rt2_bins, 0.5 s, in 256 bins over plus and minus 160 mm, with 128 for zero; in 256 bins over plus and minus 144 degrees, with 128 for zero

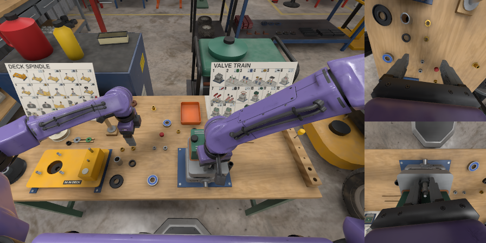R 337 -91 169, 0 0 -100, -20 98 0, 24. L 487 212 132, 0 0 -100, 100 2 0, 80. Base. Camera 124 1 715, 60 1 -80, 1 -100 0

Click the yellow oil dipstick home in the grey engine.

0 130 122 181 128 128 129 191 128 128 128 128 128 128 37 128 128 128
